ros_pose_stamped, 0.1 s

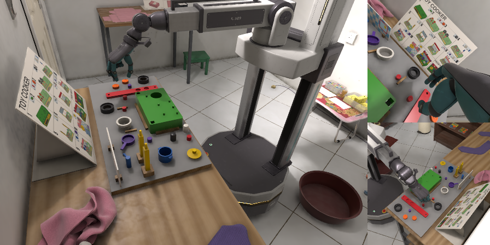R 706 -207 971, -1 0 -100, 100 -7 -1, 41, tips 15 17 122, 24 73 123, 6 74 123, -9 32 79, -18 32 71. Base. Camera 1080 703 1473, -49 -62 -61, -80 59 4
pose: {position: {x: 0.7062, y: -0.2073, z: 0.9709}, orientation: {x: -0.731, y: -0.683, z: 0.003, w: 0.003}}
gripper: {position: 0.0409}
thumb: {thumb_x: 0.0153, thumb_y: 0.0173, thumb_z: 0.1223}
index: {index_x: 0.0238, index_y: 0.0727, index_z: 0.1231}
middle: {middle_x: 0.0060, middle_y: 0.0737, middle_z: 0.1230}
ring: {ring_x: -0.0086, ring_y: 0.0317, ring_z: 0.0788}
little: {little_x: -0.0182, little_y: 0.0323, little_z: 0.0711}
base: {forward: 0.0000, left: 0.0000, turn_left: 0.000}

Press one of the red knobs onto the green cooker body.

pose: {position: {x: 0.7060, y: -0.2044, z: 0.9252}, orientation: {x: -0.731, y: -0.682, z: 0.003, w: 0.001}}
gripper: {position: 0.0342}
thumb: {thumb_x: 0.0153, thumb_y: 0.0193, thumb_z: 0.1222}
index: {index_x: 0.0238, index_y: 0.0703, index_z: 0.1231}
middle: {middle_x: 0.0060, middle_y: 0.0702, middle_z: 0.1230}
ring: {ring_x: -0.0087, ring_y: 0.0316, ring_z: 0.0788}
little: {little_x: -0.0181, little_y: 0.0324, little_z: 0.0718}
base: {forward: -0.0001, left: -0.0001, turn_left: 0.000}
